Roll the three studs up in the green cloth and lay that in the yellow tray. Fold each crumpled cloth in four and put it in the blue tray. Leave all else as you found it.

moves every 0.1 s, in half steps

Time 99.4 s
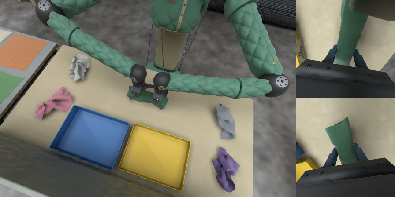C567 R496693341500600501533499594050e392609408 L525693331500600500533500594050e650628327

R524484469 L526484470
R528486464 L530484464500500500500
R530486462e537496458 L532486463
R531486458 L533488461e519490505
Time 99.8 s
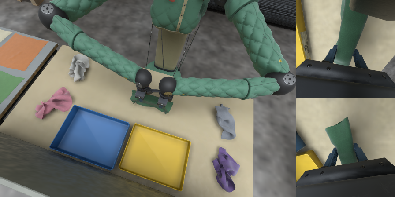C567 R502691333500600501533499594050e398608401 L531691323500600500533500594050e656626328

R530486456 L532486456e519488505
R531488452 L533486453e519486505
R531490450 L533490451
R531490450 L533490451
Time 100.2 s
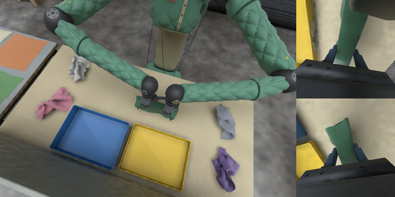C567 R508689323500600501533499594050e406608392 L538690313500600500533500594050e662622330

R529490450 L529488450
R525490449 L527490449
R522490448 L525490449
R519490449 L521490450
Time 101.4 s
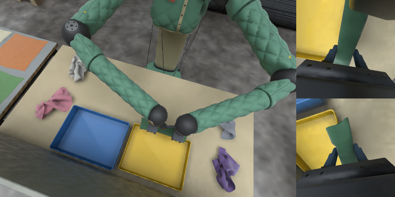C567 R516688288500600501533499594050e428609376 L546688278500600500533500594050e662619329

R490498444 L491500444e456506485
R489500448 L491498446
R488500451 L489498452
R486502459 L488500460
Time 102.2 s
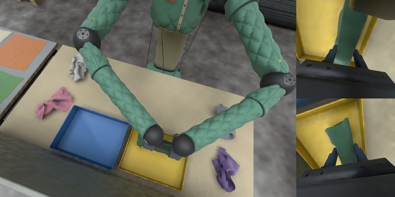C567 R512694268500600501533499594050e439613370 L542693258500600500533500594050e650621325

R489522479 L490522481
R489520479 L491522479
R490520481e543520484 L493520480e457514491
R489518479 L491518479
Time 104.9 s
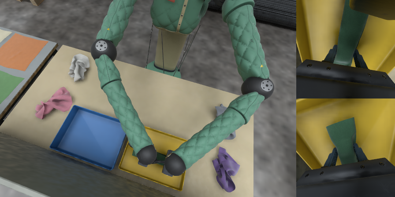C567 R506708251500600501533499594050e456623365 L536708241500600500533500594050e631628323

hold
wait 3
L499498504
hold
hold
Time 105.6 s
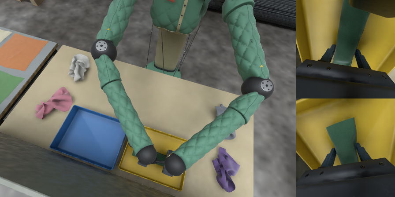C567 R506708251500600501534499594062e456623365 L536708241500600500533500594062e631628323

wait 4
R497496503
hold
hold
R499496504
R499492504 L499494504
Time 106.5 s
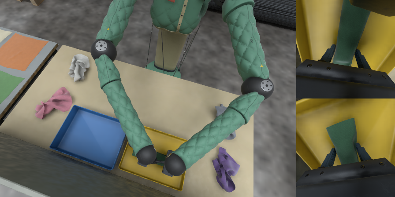C567 R506708251500600501534499594062e456623365 L536708241500600500533500594062e631628323

R499474504 L499476504
R499454506500502500500e517486492 L501452504498498500500e486484497
R498438508500504500500e512476493 L503436505498496500500e487476493
R496434507500506500500 L503432505500496500500e489480495
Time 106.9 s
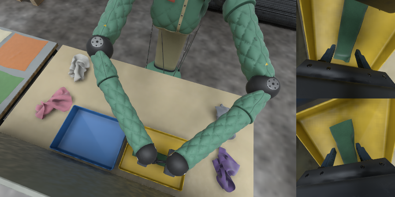C567 R506699252500600501536499593062e453617365 L536699241500600500531500595062e634624322

R496444507500506500500 L503444505500494500500e483488494
R496456509500506500500 L505462505500492500500e486494497
R490466514500508500500 L509472504500490500500
R483470518500512500497 L515474506502486500497
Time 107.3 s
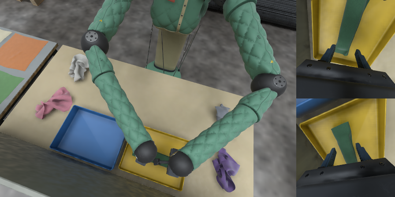C567 R505691253500600501540500592062e448612366 L538692242500600499526501596062e637620322

R477472527500516500500 L520476509502482500500
R473472532500516500500 L524478512500478500500
R466472537500518500500 L530480512498474500500
R463474540500520500497 L532482512500472500500
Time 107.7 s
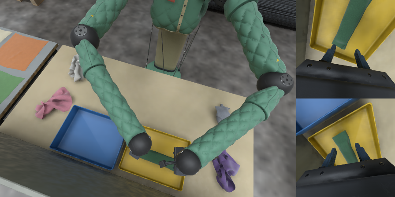C567 R498685261499600500553500585056e438609370 L544687244500600499507501600059e643619323

R458476543500522498500e462496519 L538484512500470500500
R457478547500524498500e460494521 L540484512500468500495
R454480550500524500500e457496524 L542484513500466500500
R451482554502524500496 L544486515502464499500e519502507
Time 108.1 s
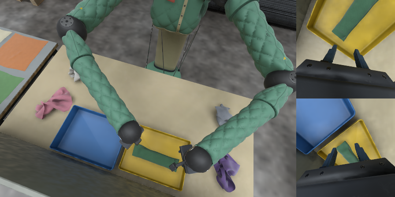C567 R489681271500600500567500574052e425606378 L553685246500600499483500598054e652618325

R449480553502524500500 L546486514502464499500e519498507
R448482557500526500500 L546488514500462500496
R452488558500524498500 L548492514500462500500
R453488556500524498496 L546490516500464500500
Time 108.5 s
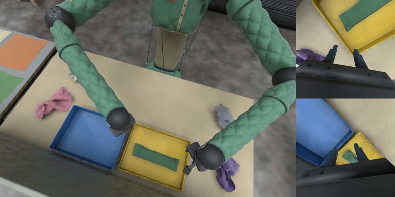C567 R478678283500600500580500560048e411603387 L564683248500600500455500589050e661617328

R453490556502522500500 L546490514500464500500
R455490555502522500500 L544492513500464500496
R460492554500520500500e467504531 L542494513500464500500
R464494553500518500497e469502531 L542496513500466500500
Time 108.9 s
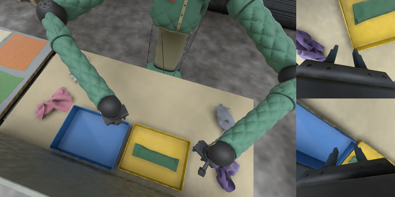C567 R470677292500600500588500548048e400603398 L572682250500600500435500576046e670617332

R466496553500516498500e472504530 L540496512500468500500
R468498552500516498500e474508529 L540498512500468500500
R468500554500516500500e474508530 L541502510500468500500
R469498556502514500500e473504532 L543502511500466500496
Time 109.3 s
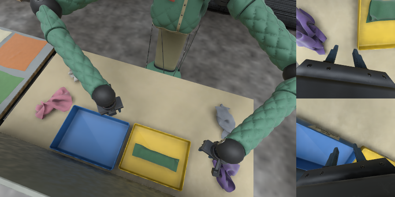C567 R462677305500600500593500536045e392602407 L583683252500600500417500556046e678617336

R470498561502514500500 L543502511500464500500e515500508
R472498563500514500496 L545504511500464500500
R472496563500514500500 L545504511500464500500
R471500565500514498500 L548510514502464499500
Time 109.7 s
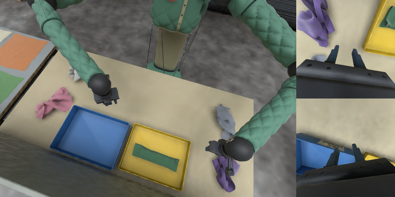C567 R456677319500600500597500525041e383601418 L593685255500600500405500530042e685617341

R474498563500514498500 L545508511500464500500
R474500563500514500500 L545510511500464500497
R476500564502512500500 L543510511500464500500
R476500564502512500497 L543508509500466500500
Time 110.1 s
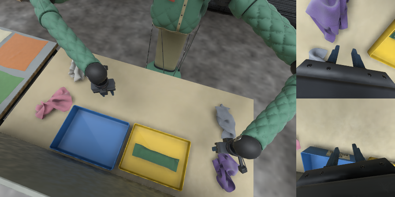C567 R451677332500600500599500516041e376602431 L603687256500600500400500503039e692618345

R478500561500512500500 L541508510500468500500
R479500559500512500500 L541510510500468500500
R480500555500510500500e485498535 L536510511500470500500
R481500549500508498500 L532508510500474500500
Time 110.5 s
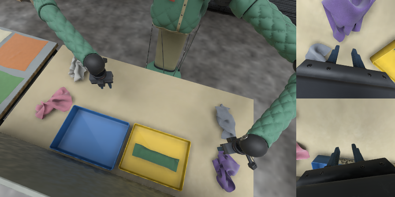C567 R447678344500600500600500507038e371601442 L611690258500600500402500480039e698618350

R483498543500508498500 L529506507500478500497
R486500540502508500500 L525506506500480500500
R488500532502506500500 L521504505500482498500
R489500526500504500500 L517500506500486498500e495496495
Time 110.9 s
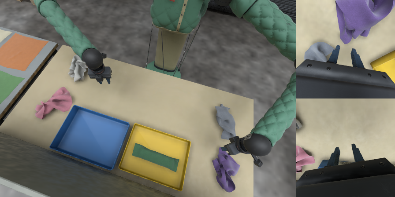C567 R444678351500600501600500502038e369601450 L617692259500600500406500466036e701619353

R494498515 L507498504500492500500e493500494
R498498508500502500500 Le488506491
hold
hold
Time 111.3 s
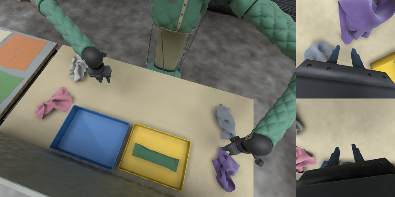C567 R444678353500600501600500501038e368601452 L617692259500600500407500464036e701618353

hold
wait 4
L497494503
hold
hold
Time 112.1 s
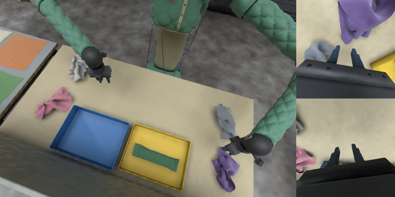C567 R444678353500600501600500501038e368601452 L617692259500600500407500464036e701618353

hold
L500510500
L500524498500502500496
L501534496
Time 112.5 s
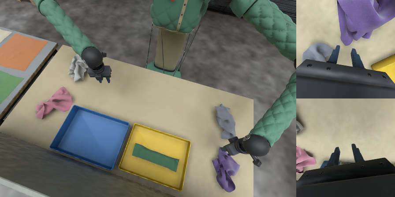C567 R444678353500600501600500501038e368601452 L617696259500600501406500465035e701619353

L501536496498502500494
L501538496
L502536499
L500526500
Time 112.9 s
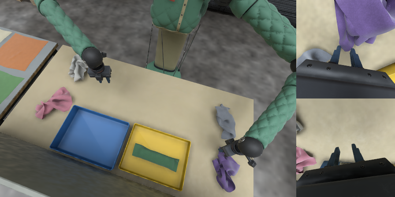C567 R444678352500600501600500501038e368601452 L618704257500600500406500465030e699622352

L498522501
L500518502
L500516502
L500512502e485504488
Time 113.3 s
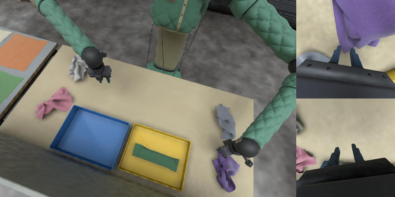C567 R444678353500600501600500501038e368601452 L618709257500600500406500465030e698624352

L500508502
hold
hold
hold
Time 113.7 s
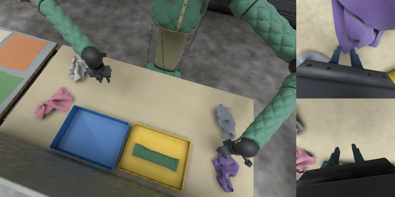C567 R444678353500600500600500501038e368602452 L618709257500600500406500465030e698623351

L499502504500502500494
hold
hold
hold
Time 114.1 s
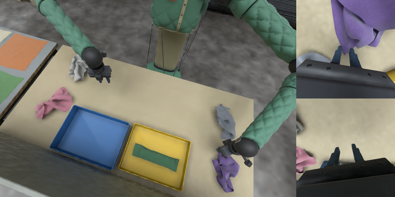C567 R444678353500600501600500501038e368602452 L618710257500600499406500466024e698624351

L500502502502500500495
hold
hold
hold
L501502504500500500495
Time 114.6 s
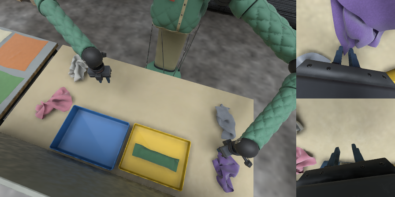C567 R444678353500600501600500501038e368602452 L618709257500600500406500466019e698624351

hold
hold
hold
L501502504500500500495
hold
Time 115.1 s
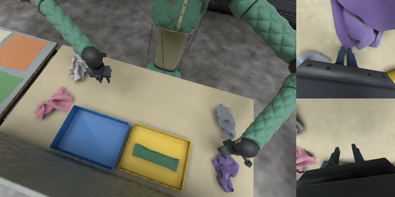C567 R444678353500600501600500501038e368602452 L618709257500600500406500466010e698624351

hold
hold
L501502502500500498497
hold
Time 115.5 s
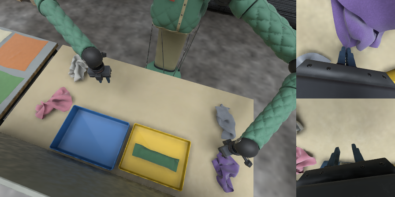C567 R444678353500600501600500501038e368602452 L618709257500600500406500466004e698624351

L499502504500500500503
hold
L501502504500500500495
hold
hold
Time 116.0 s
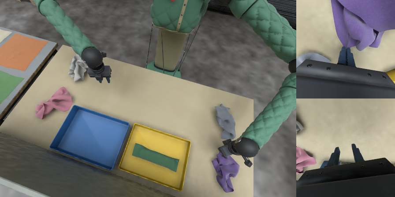C567 R444678353500600501600500501038e368602452 L618710257500600499406500466002e698624351

hold
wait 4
L498474501502502500500
L496444499502504500500
L495418497500506500500
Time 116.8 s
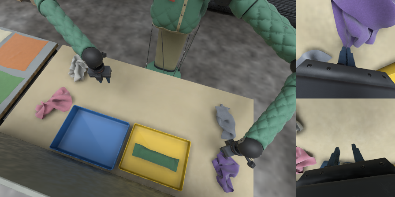C567 R444678352500600501600500501038e368602452 L617702257500600500405500468002e699622351

L494406499500508498500
L492396498500508500500e489472485
L491390496500510500500e489466485
L491390496500510500500e486466482
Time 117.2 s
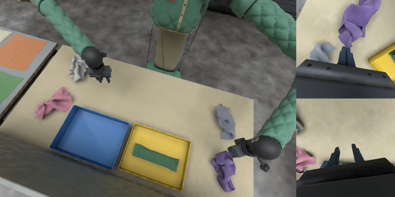C567 R444678353500600501600500501038e368602452 L616680255500600500403500475002e700615351

L490392499500510500500
L489396501500512500500
L488402505500514500500
L483402508498514501500
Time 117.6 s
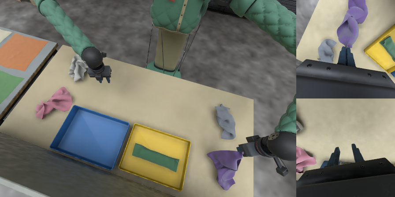C567 R444678352500600501600500501038e368602452 L613659256499600500401499484002e700608350

L478400513495518503500
L470396519495522505500e487468486
L465398524493522504500
L458396527490524506500
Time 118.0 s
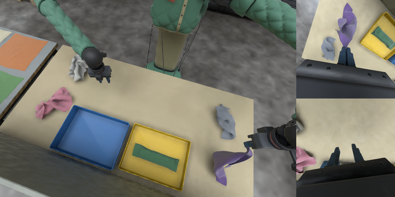C567 R444678353500600501600500501038e368602452 L607637259496600495400496499002e700602350

L453402529490526506500
L453410531490528506500
L450418533490530506500
L450430535490528506500
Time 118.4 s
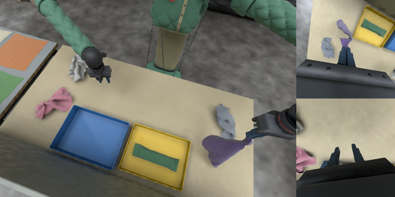C567 R444678353500600501600500501038e368602452 L597619266490599489403492521002e699597349

L450444535491528504500e481482485
L450460535493528504500
L449470537493528502500
L451480539494526500500
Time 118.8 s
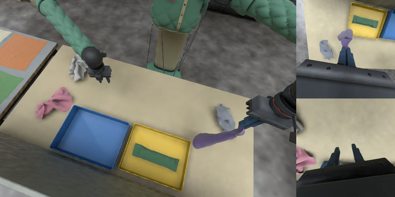C567 R444678353500600501600500501038e368602452 L586611273485598486409492541002e697594347

L448478541494528500500
L447480544492528500500
L446480548492528500500
L446482550492530500500
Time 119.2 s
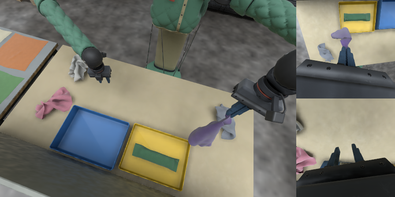C567 R444678353500600501600500501038e368602452 L576608281482597484418495557002e693594344

L443482554492530500500e474494481
L441486555494530500500
L439484555494530500500
L439486555492530500500
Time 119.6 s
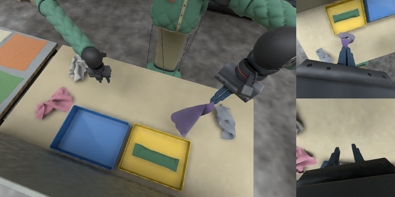C567 R444678353500600501600500501038e368602452 L562605294478596482435499576002e688593341

L440488557492530498500
L440490557492530498500
L436490556492530498500e454492472
L436492556493530496500
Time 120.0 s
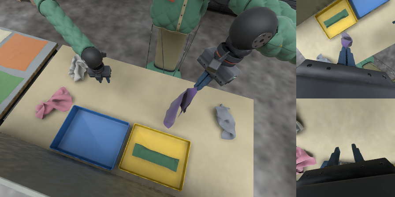C567 R444678353500600501600500501038e368602452 L550603304476595482451505587002e681591336

L436494556491530496500
L435496554491530496500
L431494551493530496500
L427496554493530494500
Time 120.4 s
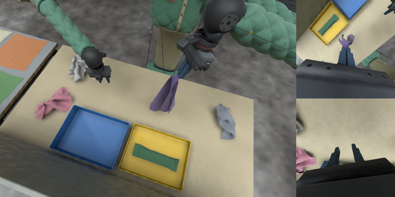C567 R444678353500600501600500501038e368602452 L535603316476595481473512595002e668589330

L422498557491532494500e418490467
L414500561491536494500e411488467
L412500562491536494500
L412500560491534494500
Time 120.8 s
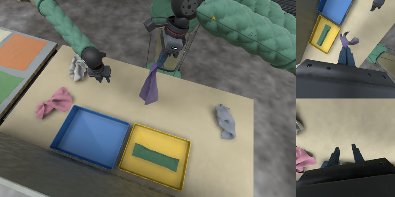C567 R443678353500600501600500501038e368601452 L517603328476595481499519598002e650586323

L418500556491532496500
L423500551493530496500
L432500547493528496500
L447498538495522497500e434492492
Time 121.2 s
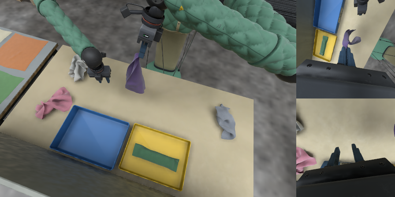C567 R443678353500600501600500501038e368602452 L498604340476595481524525594002e631584320

L459498531497518497500
L479496517498510500500
hold
hold
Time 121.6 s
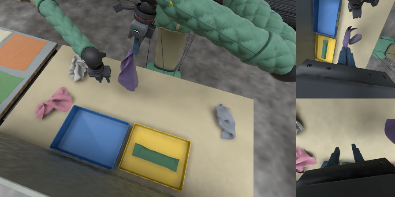C567 R443678353500600500600500501038e368602451 L493604343475595481529526592002e624582319

hold
hold
L501498502
L503500503
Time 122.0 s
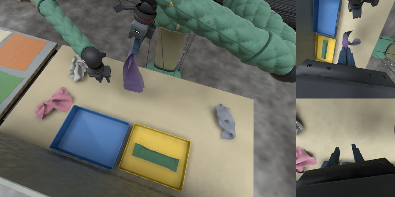C567 R443678353500600500600500501038e368602452 L493604343475595481529526592002e624582319

hold
hold
hold
R502496500
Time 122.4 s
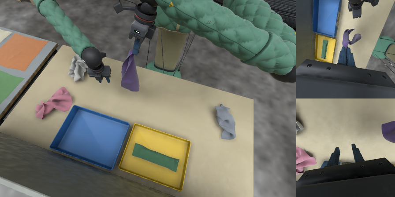C567 R443678353500600501600500501038e368602452 L493604343475595481529526592002e624582319

hold
L504498501
L510516502500500498500
L520542503503500497500
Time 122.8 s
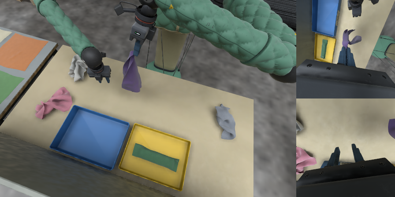C567 R443678353500600500600500501038e368602452 L494606343476595482529525592002e625583319

L531564502503500495500
L537574501503500495500
L539574500505500495500
L542568498505500495500
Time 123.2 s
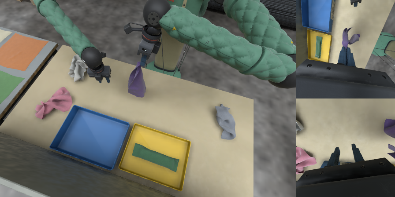C567 R443678352500600501600500501038e368602452 L502624343480597485530521593002e631593319

L545562495503500495500e538538505
L547560493503500495500e539534508
Re502504490 L550556492503500495500e545534509
L552554489503500495500
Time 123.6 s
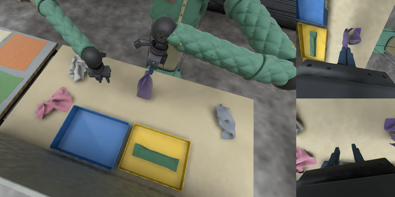C567 R443678353500600500600500501038e368602452 L512637341484598487531517594002e641599321

L557554488503500497500
L559554486503500497500
L561552487503500495500
L561552487503500495500
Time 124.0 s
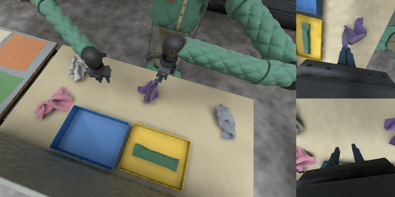C567 R443678353500600500600500501038e368601452 L524649337487599490531514594002e654606324

L559550486503500497500
L560550484503500497500
L560550484503500497500e556520524
L562552485503500495500
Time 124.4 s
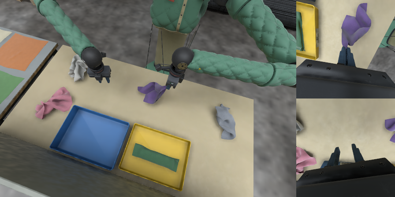C567 R443678353500600500600500501038e368601452 L537661333490599492532511594002e667611330

L562552485503500495500
L566556484503500495500
L569556480503500495500
L573558479503500495500
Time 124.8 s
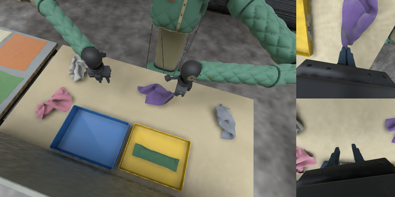C567 R443678353500600500600500501038e368601452 L551674329494600495532507594002e679615336

L573558479503500497500
L573558481503500497500e547508533
L568554482503500495500
L565550481503500495500
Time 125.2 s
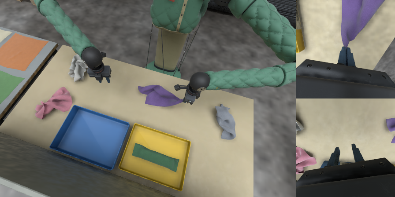C567 R444678353500600500600500501038e368601452 L566686324497600498533503595002e690617344

L560548482503500495500
L555542485503500497500
L544534488501500496500
L537528491
